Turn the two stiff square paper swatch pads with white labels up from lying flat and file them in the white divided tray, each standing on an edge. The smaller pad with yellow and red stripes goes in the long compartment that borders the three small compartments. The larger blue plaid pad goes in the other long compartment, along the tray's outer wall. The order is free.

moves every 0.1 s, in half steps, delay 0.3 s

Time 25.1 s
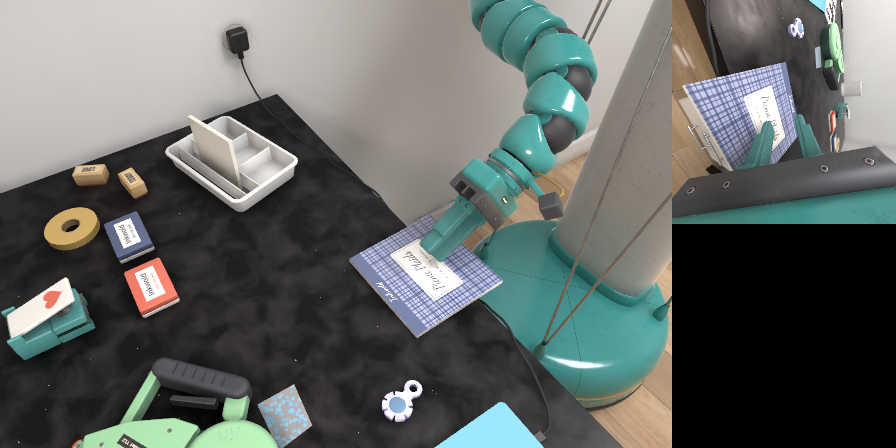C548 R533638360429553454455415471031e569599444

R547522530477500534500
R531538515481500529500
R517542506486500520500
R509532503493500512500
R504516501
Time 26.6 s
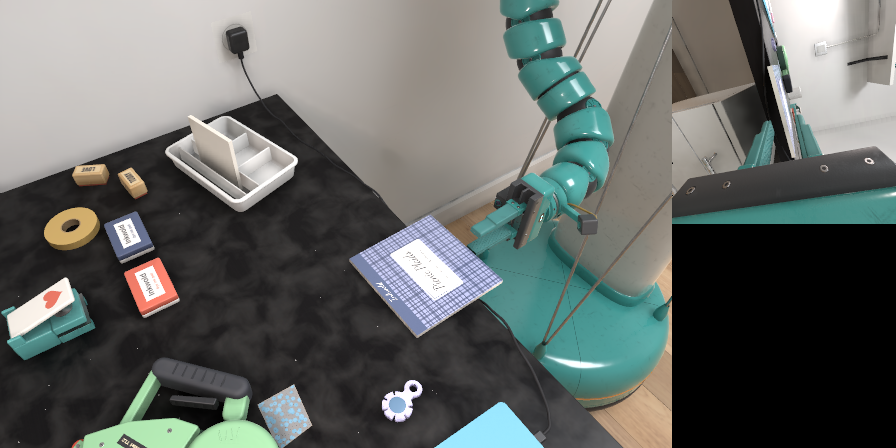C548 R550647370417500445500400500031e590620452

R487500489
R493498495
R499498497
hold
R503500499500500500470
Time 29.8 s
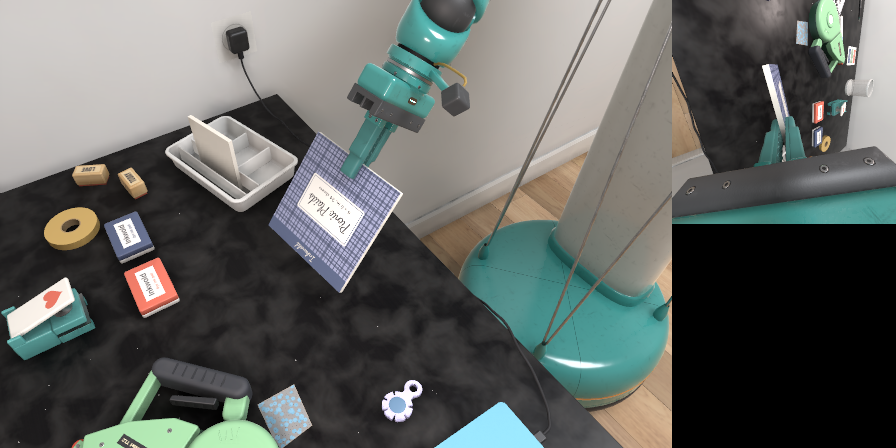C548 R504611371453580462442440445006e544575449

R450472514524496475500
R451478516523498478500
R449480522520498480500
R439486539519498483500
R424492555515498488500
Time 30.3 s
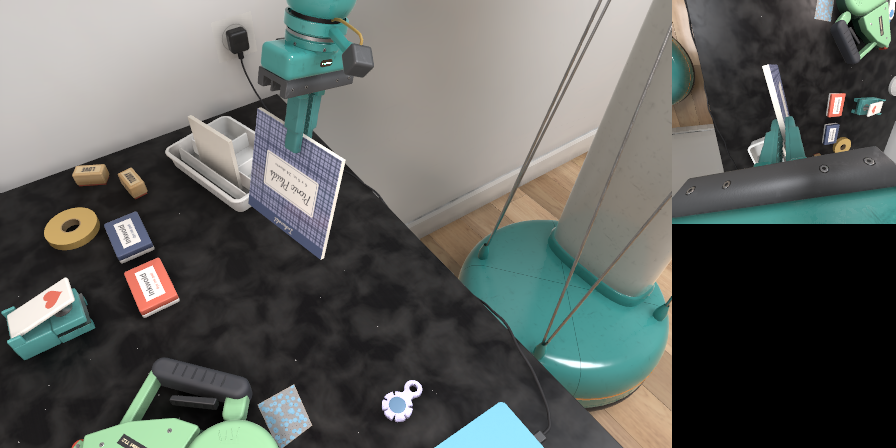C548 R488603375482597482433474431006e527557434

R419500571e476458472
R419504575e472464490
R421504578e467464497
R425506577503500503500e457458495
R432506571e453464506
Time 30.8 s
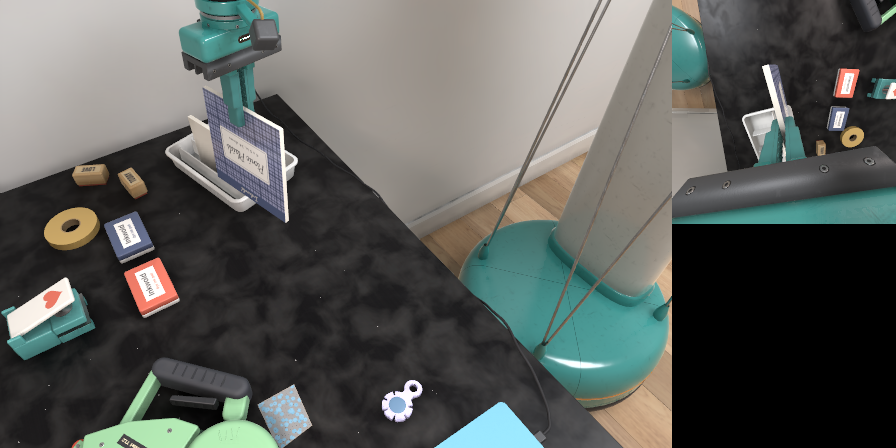C548 R469601388495600492432491427006e520545420

R441504562
R460502545
R478500524
hold
R501498503502500501500
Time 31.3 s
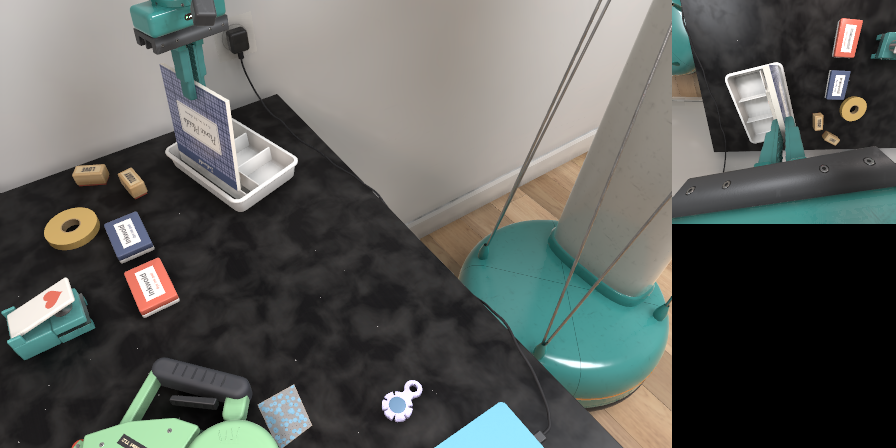C548 R451603406495600493432491427006e509535422

R502498501
hold
hold
R504512501
R506526500
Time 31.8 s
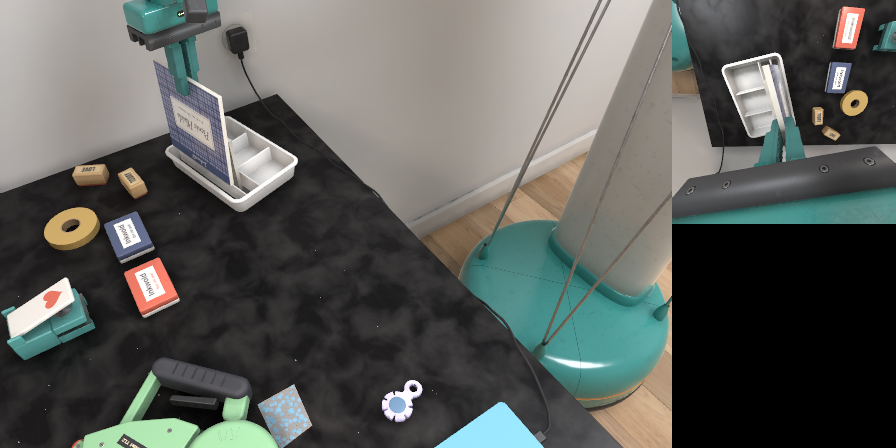C548 R449603407494600494432492427006e507535424

R504532501
R504530501
R506526502500502500500
R506522500
R504516499
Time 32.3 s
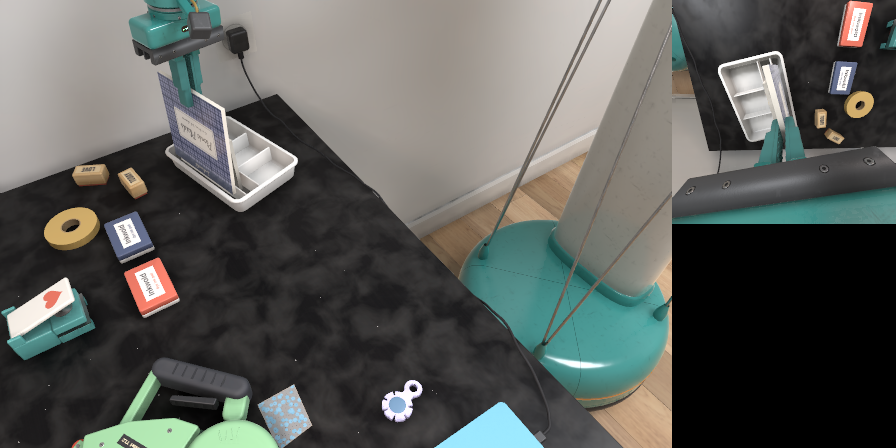C548 R449609408494600494432492427006e506538424

R504512499
hold
hold
hold
R502500501502500501522
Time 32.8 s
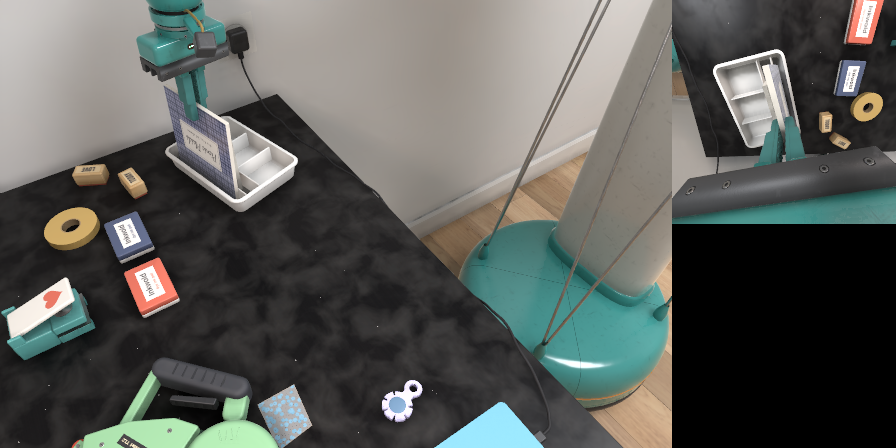C548 R449614408495600494432492427006e507541424

hold
hold
hold
R503498499499500502500
hold
hold
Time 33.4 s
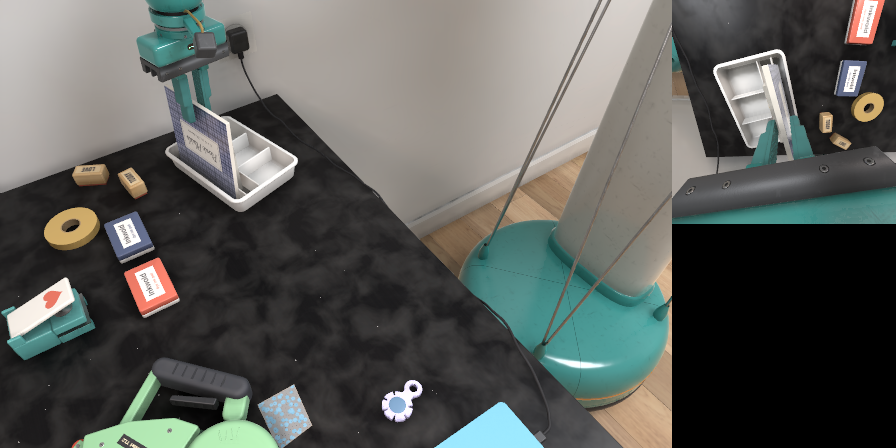C548 R449615408495600494432492427028e506541424

hold
R504474499e499482496
R504452499500500500522
R513446494499500504500
R522458493495502507500
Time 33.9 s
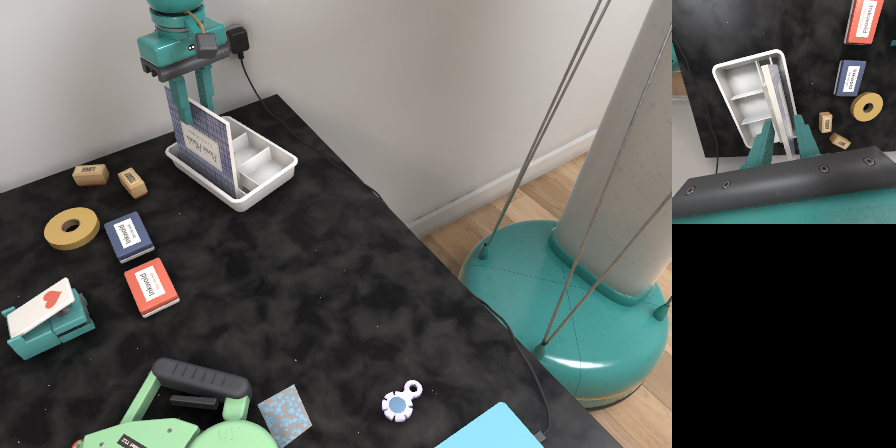C548 R449615408494600494432491427028e507541424

R527474491494502506500
R524490492494504506500
R522500493493504508500e530522517
R521496490495504509500e526534533
R516490491494504511500e512544555
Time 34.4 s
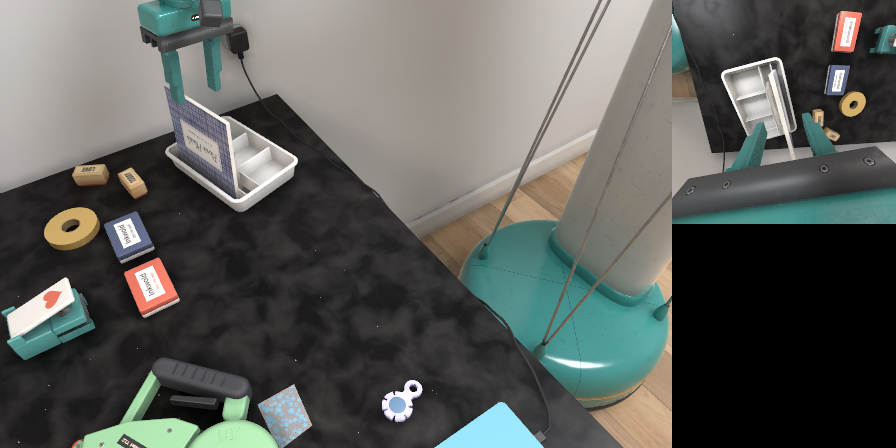C548 R452604407490599491431486428050e513538425

R524494487493502508500e503548573
R531502492494500506500e500544575
R533504491494500506500e505534563
R535500485490502509500e508530565
R543500482487504512500e514530571
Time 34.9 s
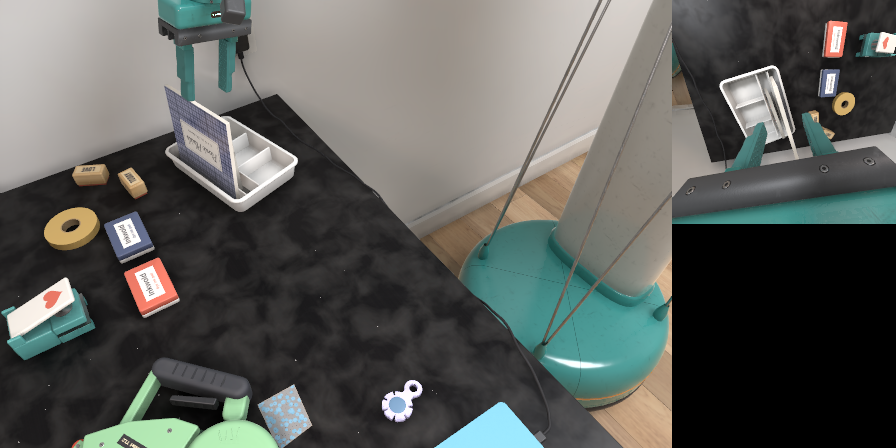C548 R457603405482597486430477432050e519547436

R549500482486506514500e520526567
R549498482484506513500e520524561
R550498480484504513500e521524552
R560502475483504517500e531526550
R572510471482506519500e542536543
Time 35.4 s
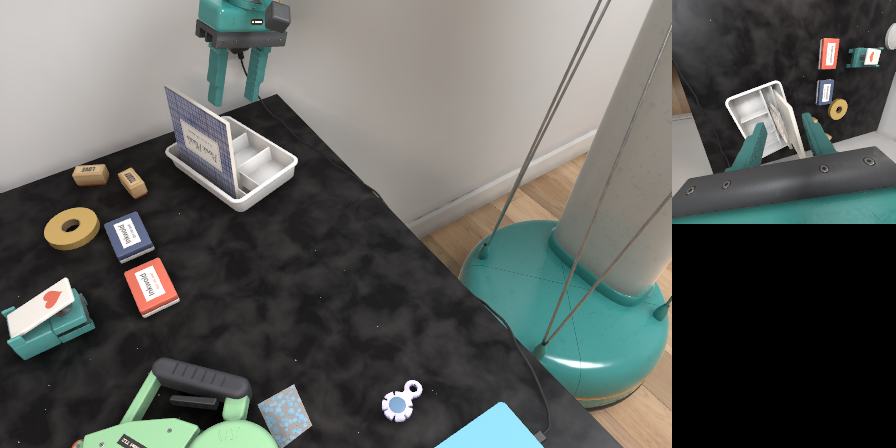C548 R467603401471593479432464436050e522554454

R581512466480506520500e550552531
R593524461480506520500e567582514
R602528454477508522500e578586501
R605536451480508520500e580570495
R605544451483506517500e574558489
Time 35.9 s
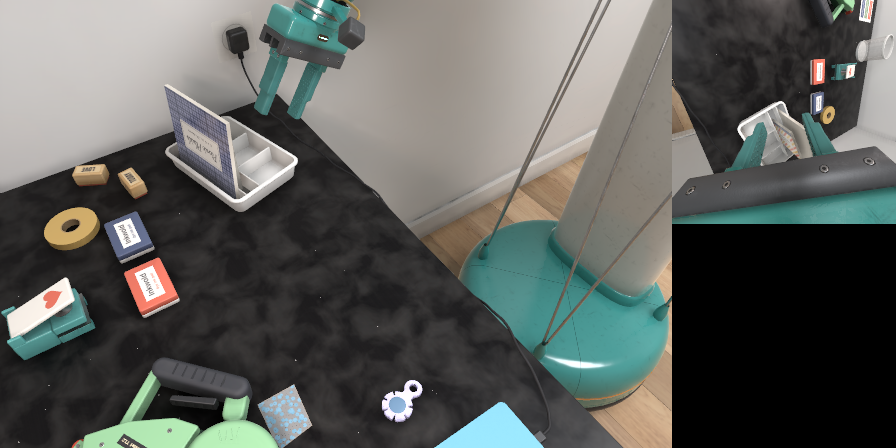C548 R483606394454583469437445446050e532563465

R603550452486504516500
R603550452486504514500e573566474
R599548455487504512500e588584468
R593548460490504511500e599592468
R588546462489504513500e605586468
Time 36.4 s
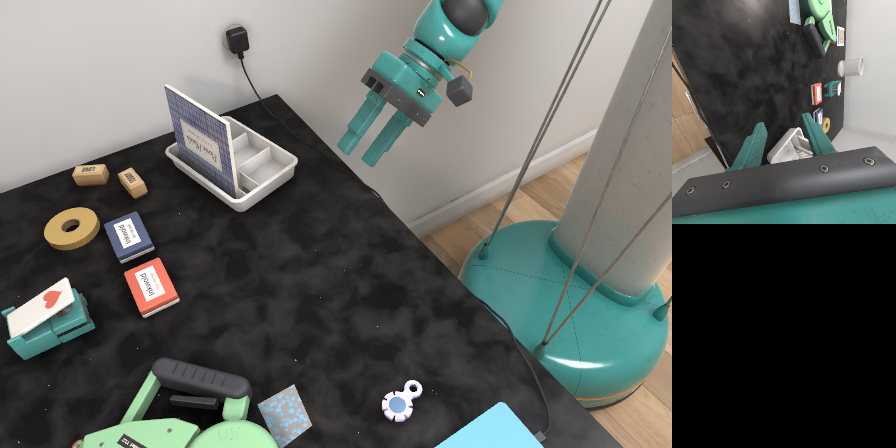C548 R510616381438568460445426460050e552581462

R588546462491504514500e611576470
R583548466491504512500e592560474
R565556473491504512500
R543558482491502512500
R521562489494500511500
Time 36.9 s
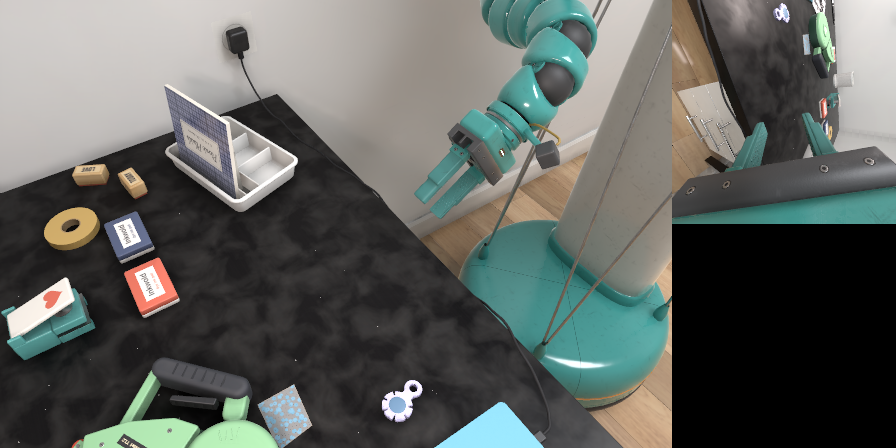C548 R534630370430555455453417470050e578603453

R506554494495500507500
R503536499497500503500
R499518502
R500504500
R500498500500500500500
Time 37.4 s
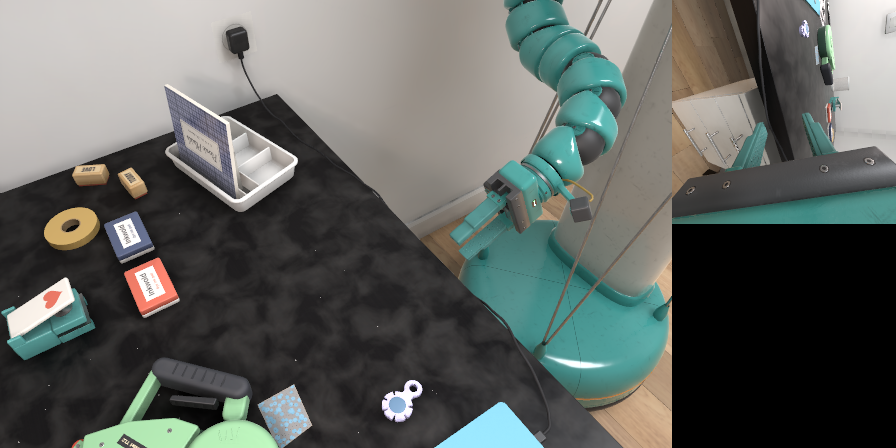C548 R544645366424545454461411476050e589613450

hold
hold
R501500498
hold
hold
R498500499
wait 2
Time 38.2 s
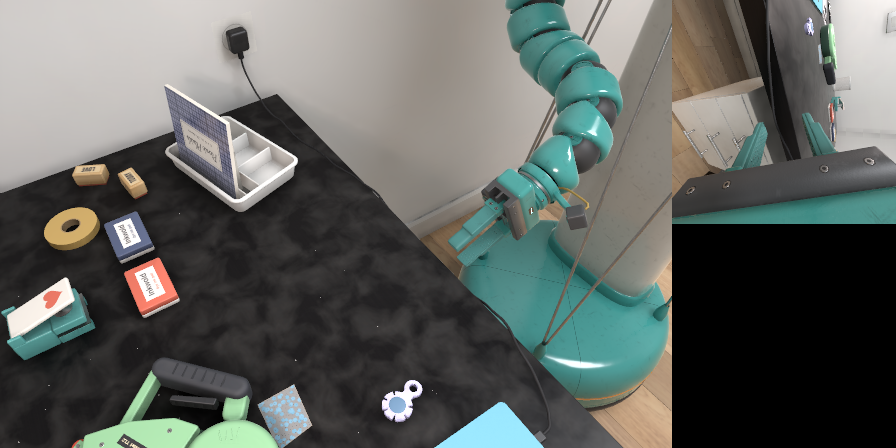C548 R544648366424544453462410477050e589614451

hold
R494510494499500502505
R485518488
R478520485
R475512482
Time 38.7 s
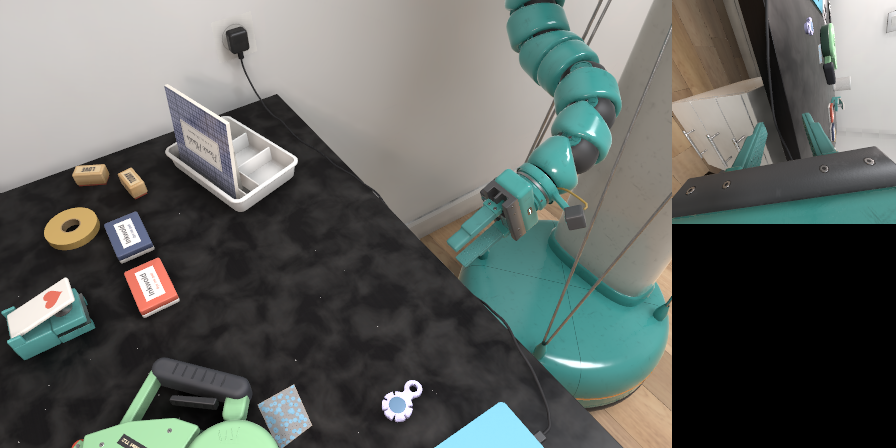C548 R543648366423544453462410477050e589614451

R479500482
R485490488
R493476495
R498464499
R502456501
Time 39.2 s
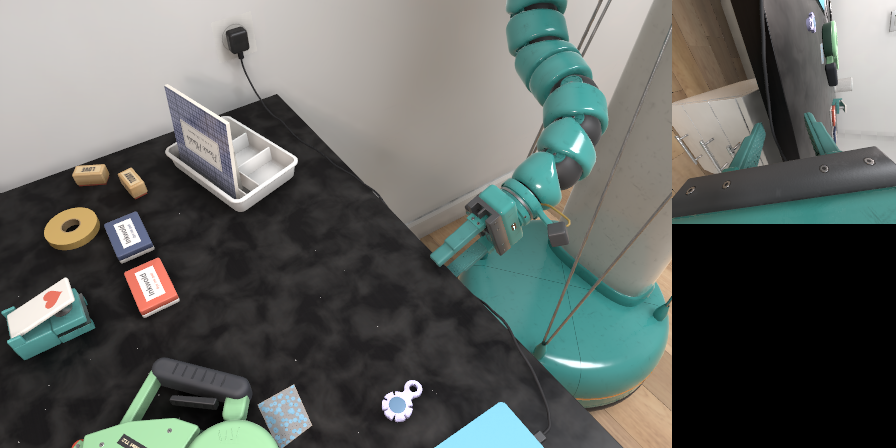C548 R537651361423544453463410478055e587614446

R503454499
R497458497
R492464493500500500500
R480484484505500491500
R465502474513500481500
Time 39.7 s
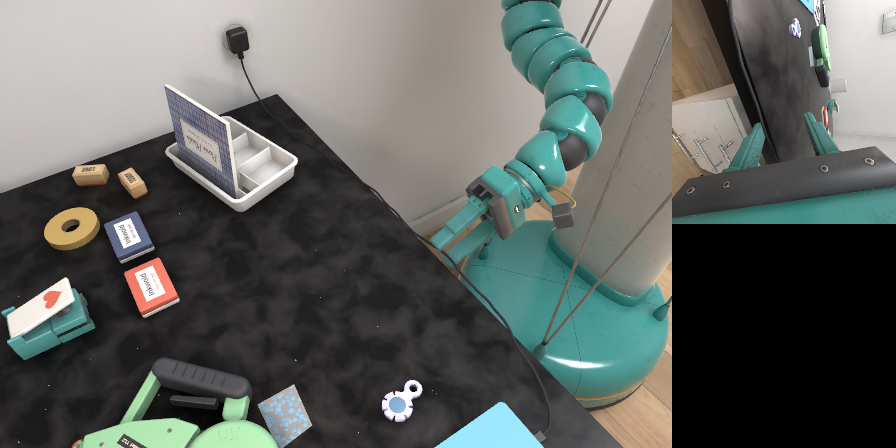C548 R536641361423544453462410477055e585611447

R454508468518500475500
R450510469519500471500
R451508470518500468500
R457508472521500467500
R468504476520500469500
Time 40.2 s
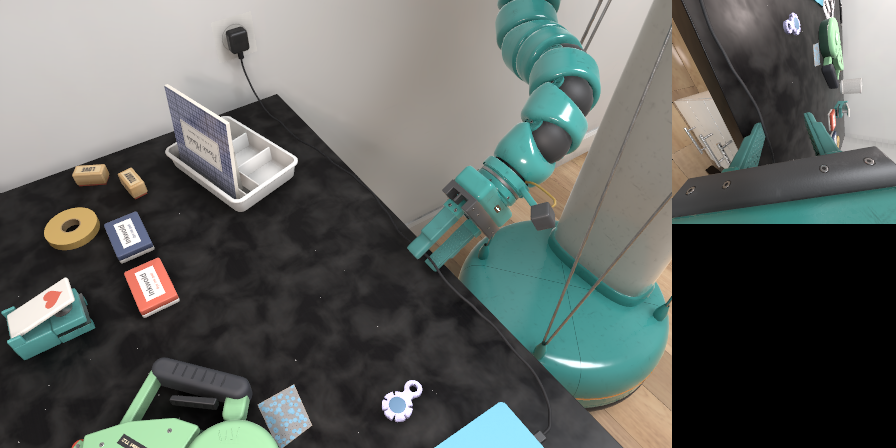C548 R528640356431559458450419469055e579606439

R478504484517500472500
R489504494511500483500
hold
R504498501
hold
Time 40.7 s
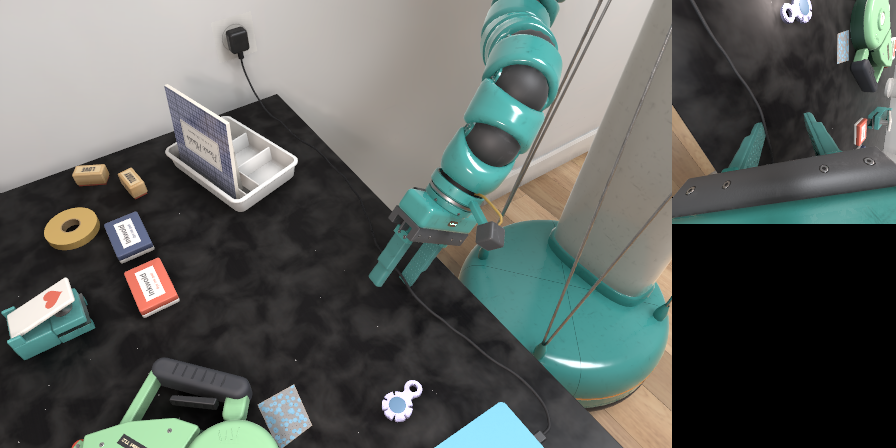C548 R518642350450581470431441458055e566596423

hold
hold
hold
R504498501
hold
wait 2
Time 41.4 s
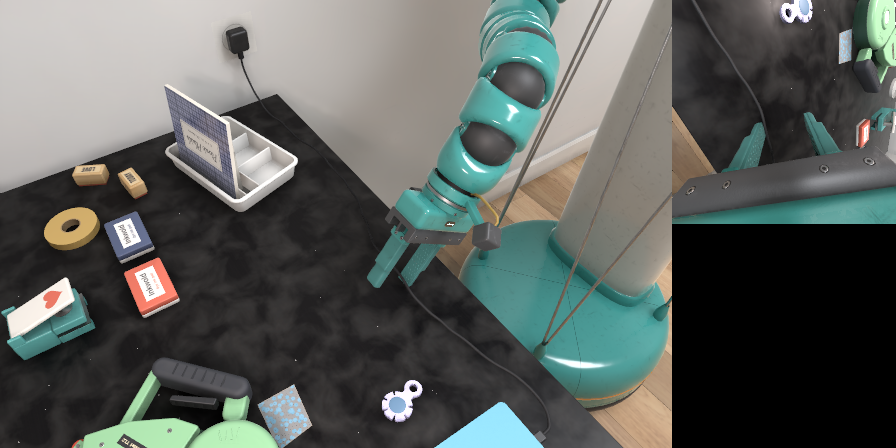C548 R518642350451582470430443457055e565595422

R512480507501500498500
R521460512501500496540
R521438512501500498540
R517426511503500499540
R509412503499500502540
R504412499499500504540
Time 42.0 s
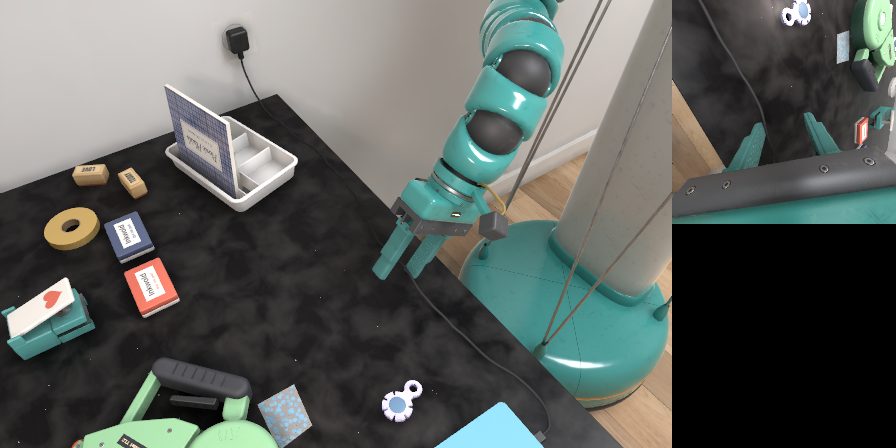C548 R520638351452583470429444457055e565594423

R503436499499500502526
R501464498
R501486498
hold
hold
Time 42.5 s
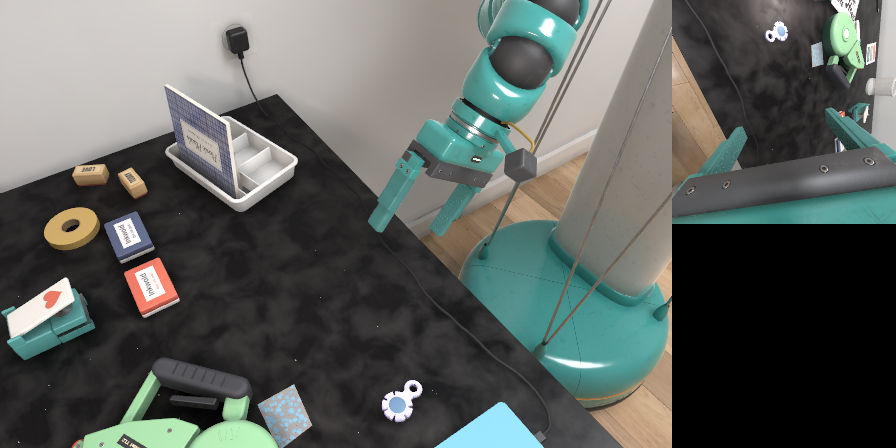C548 R522618353451582470430442457110e563587422

R502498501
hold
hold
hold
hold
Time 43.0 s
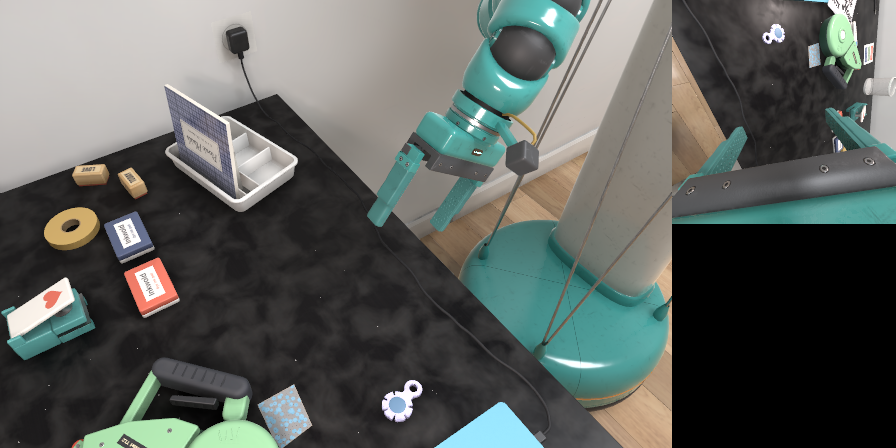C548 R522616353451582470430443457110e563586421

hold
hold
hold
hold
hold
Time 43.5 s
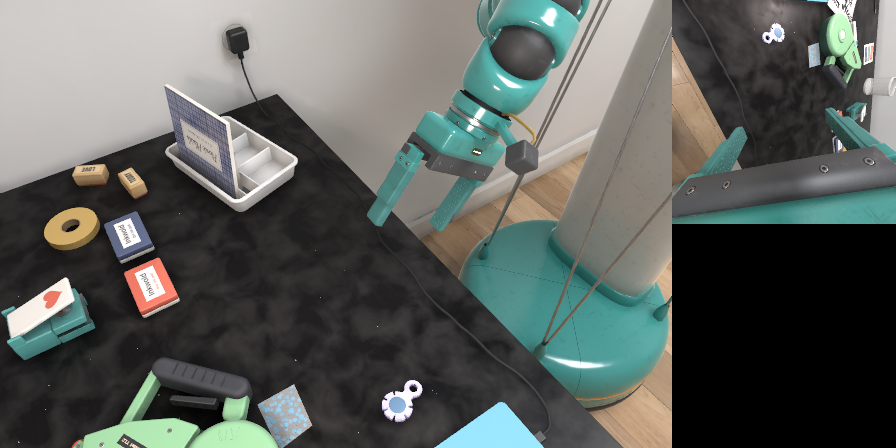C548 R522616353451582470430443457110e563586421

done
